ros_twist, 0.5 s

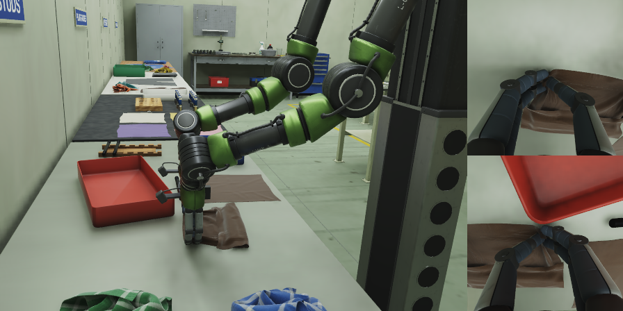R 490 -123 837, 0 0 -100, 0 -100 0, 0, tips 0 -8 145, 12 2 147, -12 3 147. L 501 44 837, 0 0 -100, 0 -100 0, 0, tips 0 9 145, 12 -4 147, -12 -3 147. Base. Camera 609 937 1316, -21 -93 -29, -98 21 4

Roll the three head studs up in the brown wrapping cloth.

right_twist: {linear: {x: -0.009, y: 0.000, z: 0.037}, angular: {x: -0.01, y: 0.00, z: -0.02}}
right_gripper: {position: 0.000}
right_thumb: {thumb_x: 0.000, thumb_y: 0.000, thumb_z: 0.000}
right_index: {index_x: 0.000, index_y: 0.000, index_z: 0.000}
right_middle: {middle_x: 0.000, middle_y: 0.000, middle_z: 0.000}
left_twist: {linear: {x: -0.008, y: 0.001, z: 0.037}, angular: {x: 0.00, y: -0.01, z: 0.00}}
left_gripper: {position: 0.000}
left_thumb: {thumb_x: 0.000, thumb_y: 0.000, thumb_z: 0.000}
left_index: {index_x: 0.000, index_y: 0.000, index_z: 0.000}
left_middle: {middle_x: 0.000, middle_y: 0.000, middle_z: 0.000}
cmd_vel: {linear: {x: 0.000, y: 0.000}, angular: {z: 0.000}}
